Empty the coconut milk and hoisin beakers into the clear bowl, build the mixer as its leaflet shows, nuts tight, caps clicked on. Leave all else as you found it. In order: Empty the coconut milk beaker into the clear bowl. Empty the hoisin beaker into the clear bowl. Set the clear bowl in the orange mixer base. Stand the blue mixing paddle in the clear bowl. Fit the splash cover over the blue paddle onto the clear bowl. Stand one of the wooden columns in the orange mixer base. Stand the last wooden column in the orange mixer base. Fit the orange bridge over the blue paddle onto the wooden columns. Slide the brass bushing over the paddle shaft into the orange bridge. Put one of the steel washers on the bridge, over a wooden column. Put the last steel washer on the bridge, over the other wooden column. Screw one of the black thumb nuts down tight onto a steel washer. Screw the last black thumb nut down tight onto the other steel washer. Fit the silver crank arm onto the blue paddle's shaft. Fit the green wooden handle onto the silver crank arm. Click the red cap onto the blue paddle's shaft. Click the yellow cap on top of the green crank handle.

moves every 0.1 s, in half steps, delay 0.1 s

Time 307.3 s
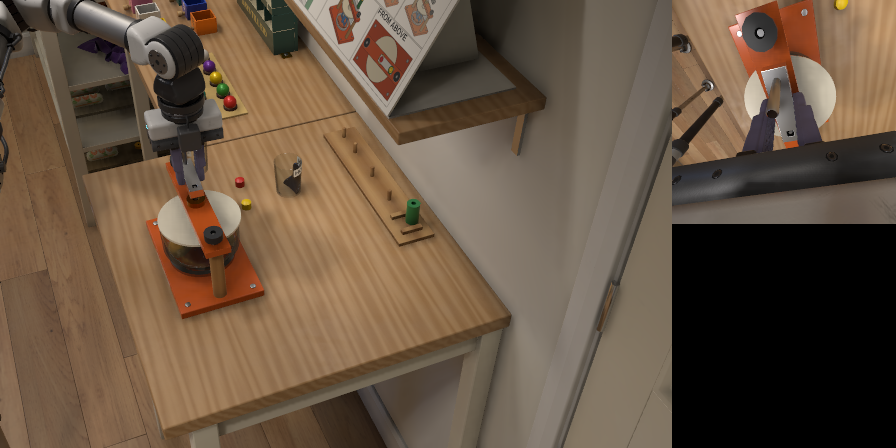C542 R443719517500600500594500535021e367665566

R496512502500494500500
R496508502
hold
hold
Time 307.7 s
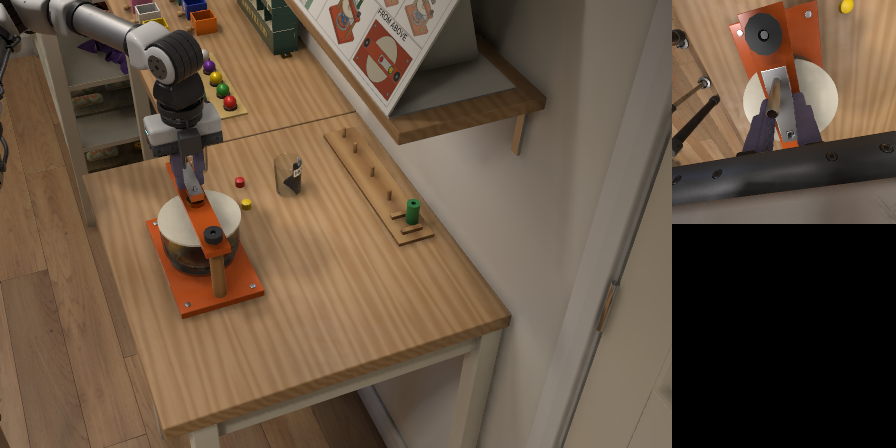C542 R443721518500600499593500538021e366666566

R500500500500500500517
R500502500
hold
hold
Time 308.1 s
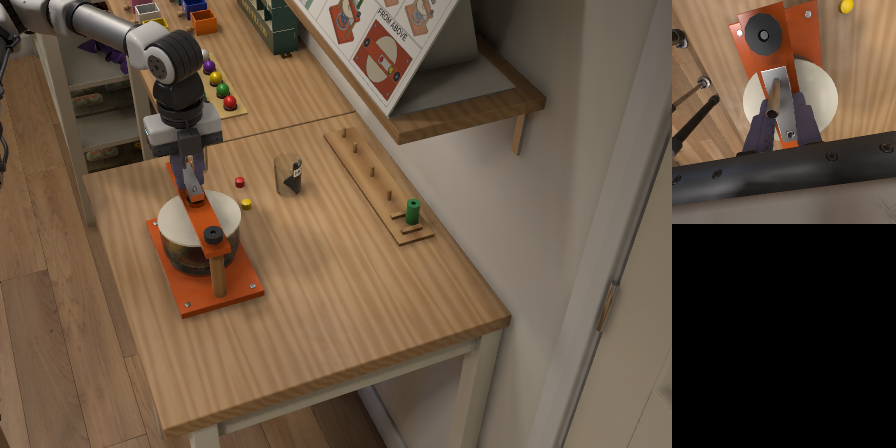C542 R443721518500600499592500538021e366666566

hold
hold
hold
hold
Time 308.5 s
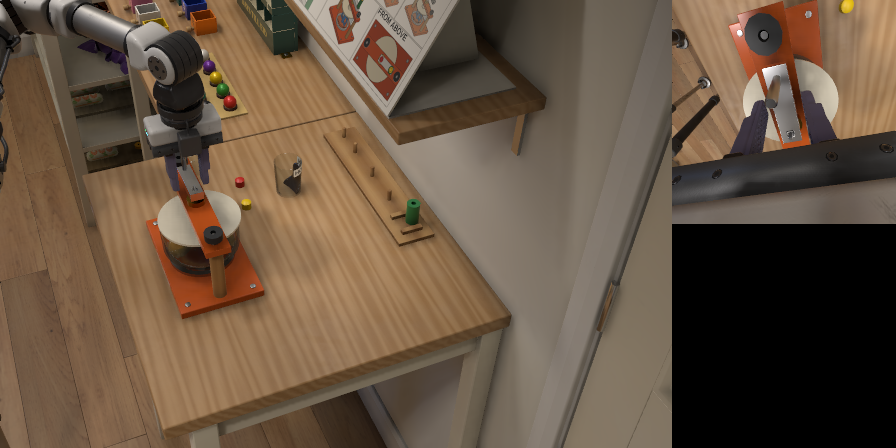C542 R443721518500600499593500538038e366666566

R502488499
R502472499
R499450498
R500434500
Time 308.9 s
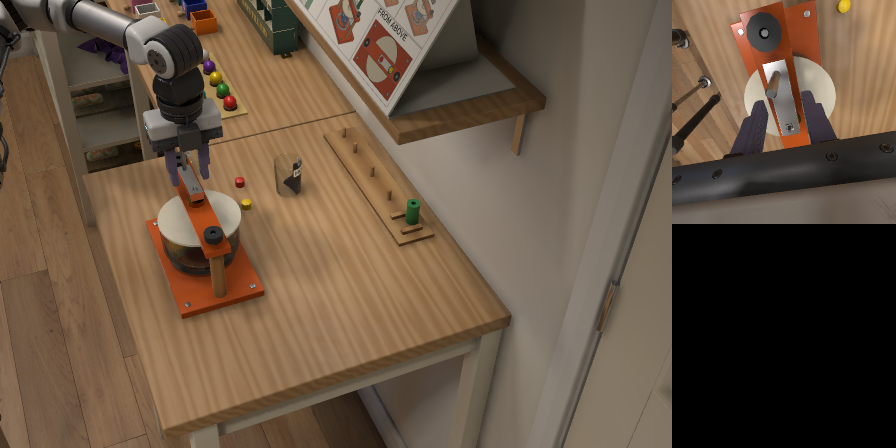C542 R443717518500600499593500538038e367665566

R504434498
R510450497501502502503
R524478499503506501500
R539506499503510501500
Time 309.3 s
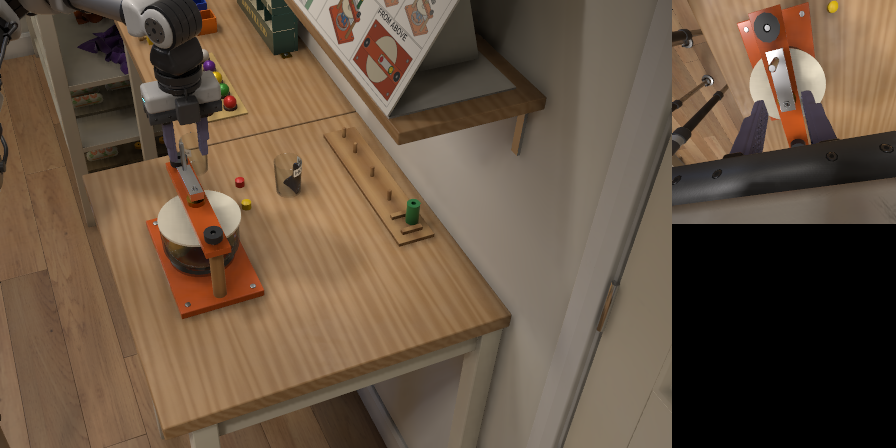C542 R444705517500600500593500537038e368659565

R559534498503514501500
R574550497505518502500
R584558499505522502500
R588562497505522502500
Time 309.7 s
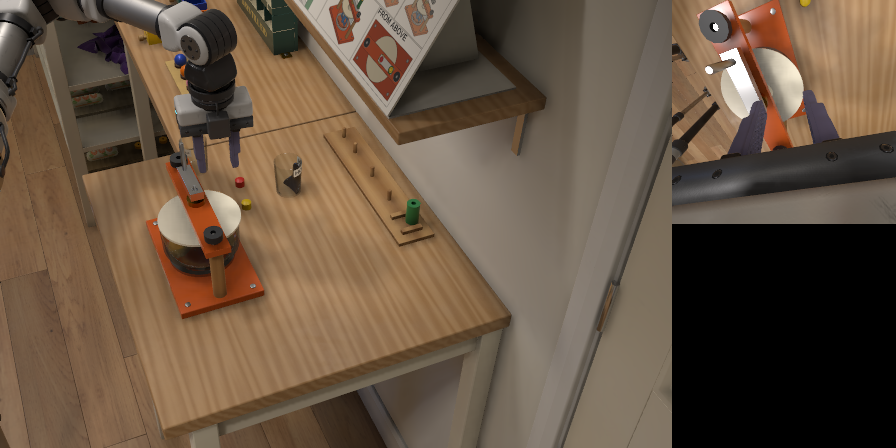C542 R457713517498600503596501526041e381660565

R589564496506522499500
R590562498506522499500
R591560500506526499500
R590562503508530498500
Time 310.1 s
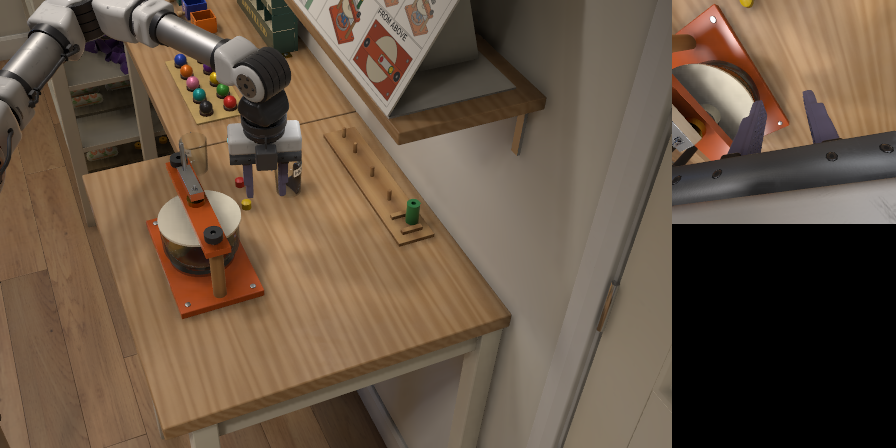C542 R476726516498600507599501510041e399665562

R590562507510534497500
R592560511510538497500
R596552518512542497500
R599540525512542497500
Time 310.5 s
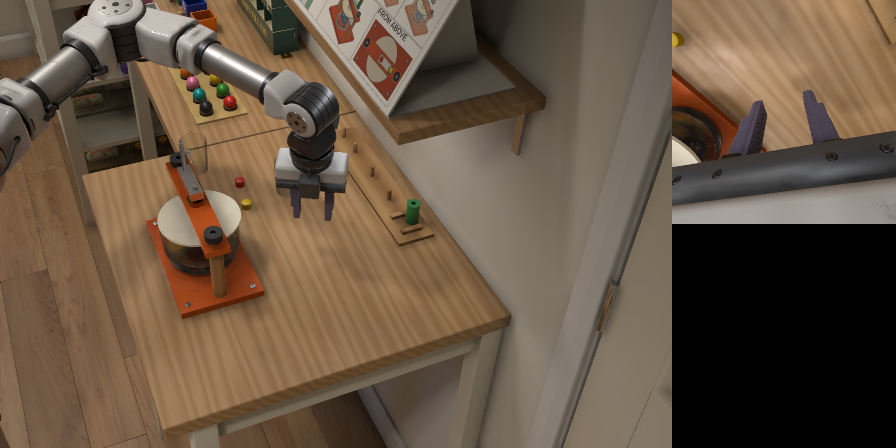C542 R495739517501599513599501485041e415671556

R601524533512540497500
R602510539509536496500
R602498544508534494500
R597494544508530494500
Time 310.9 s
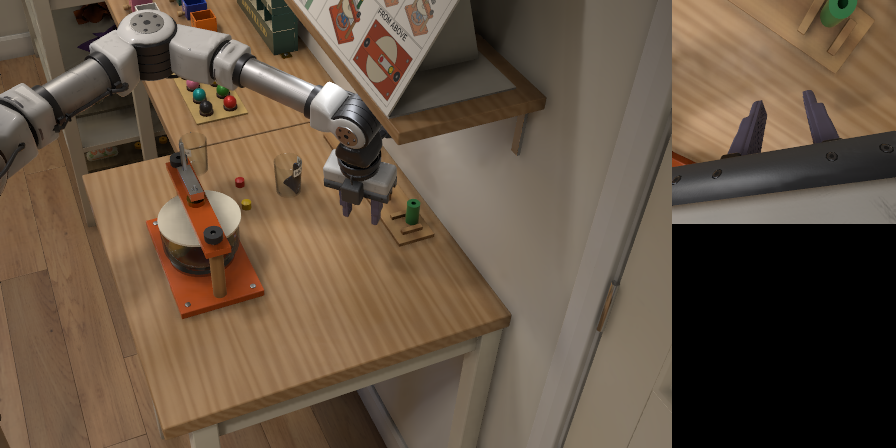C542 R516743524507598519591501458041e428674548

R585494541506526495500
R569494533505522496500
R549496523503516496500
R531496514503510496500
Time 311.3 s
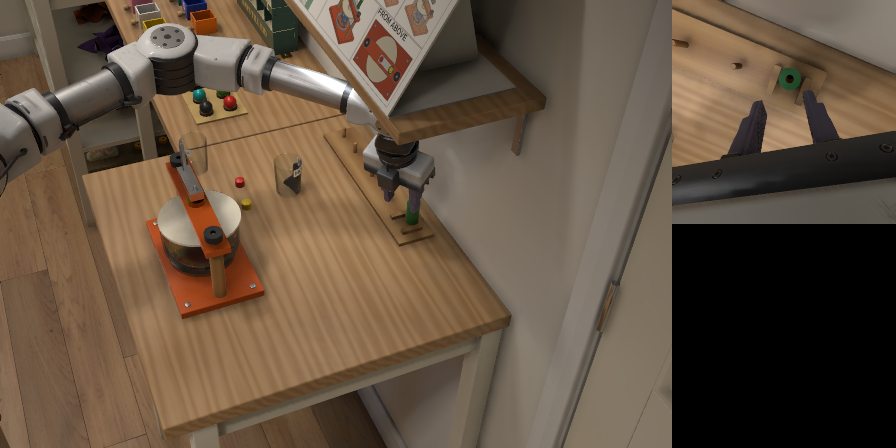C542 R533742531514597521582501443041e437676541

hold
hold
R501500502
hold
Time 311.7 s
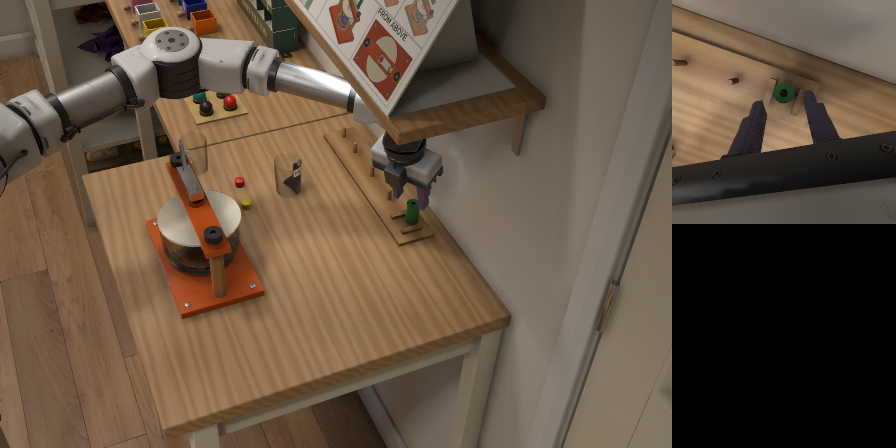C542 R536742532515597521580500440041e439676539

R501502502
R502508504
R504518505
R508532507
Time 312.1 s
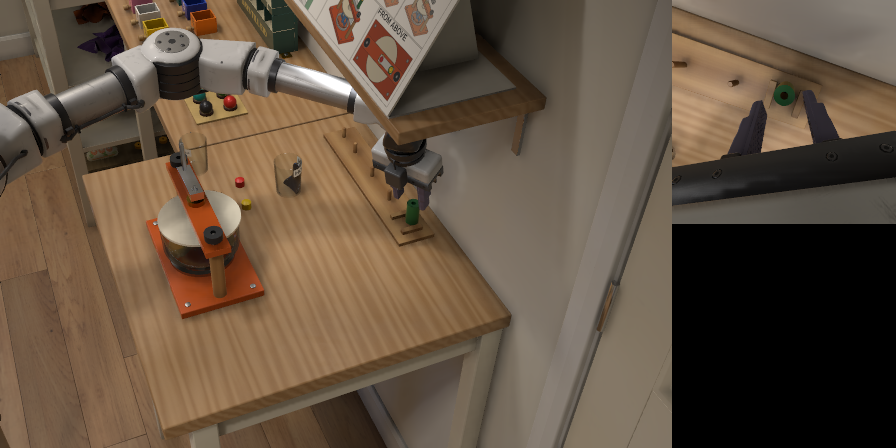C542 R536743533515597521580500441041e439677539

R509540509
R506534508
R503522505
R500510504
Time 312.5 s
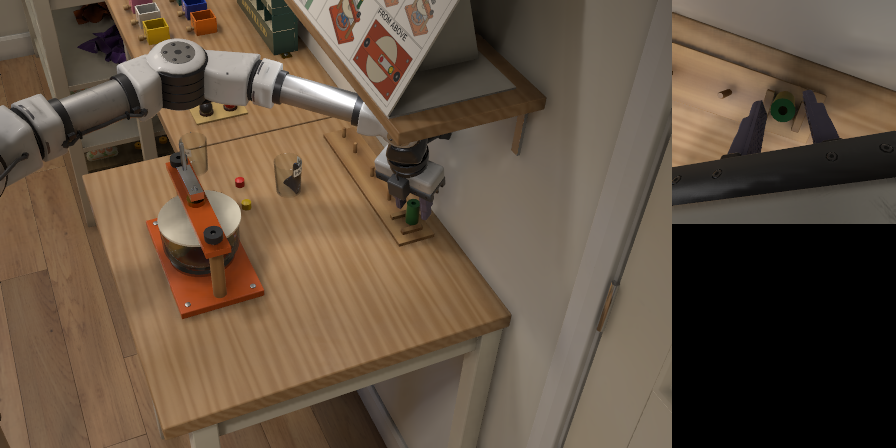C542 R538750534515597521580500440041e440681537

R501504502
hold
R500502500500500500460
hold
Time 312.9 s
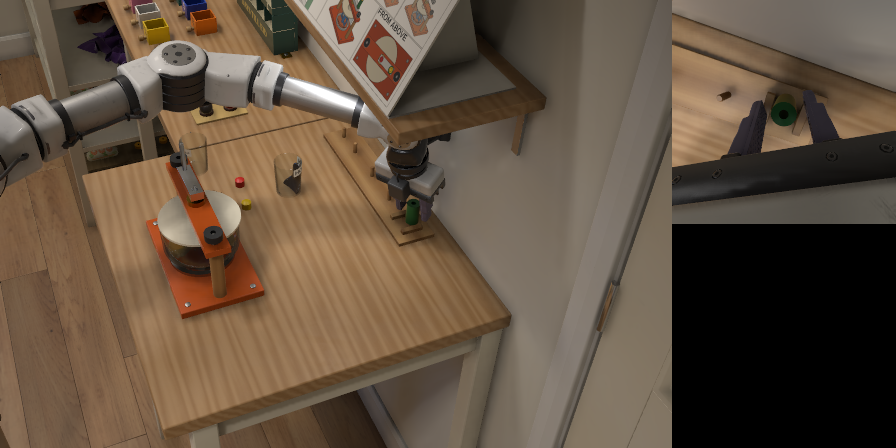C542 R538751535515597521580500440041e440681537

hold
hold
hold
hold
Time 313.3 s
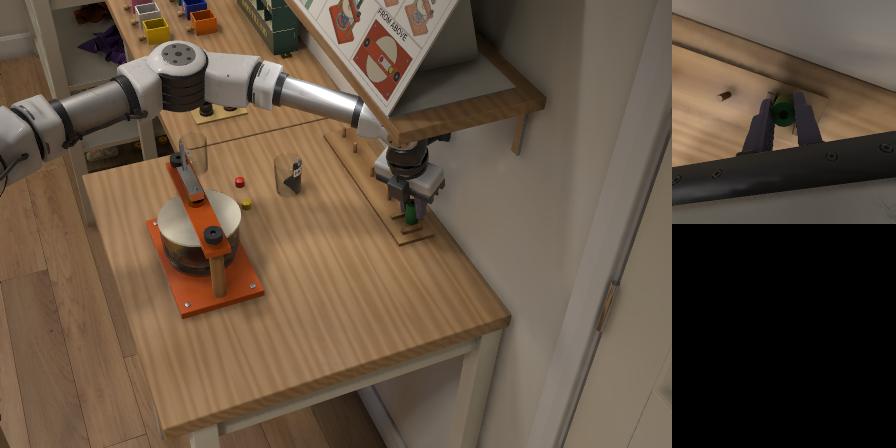C542 R538751535515597521580500440021e440681537

hold
hold
R500488500
R499476498
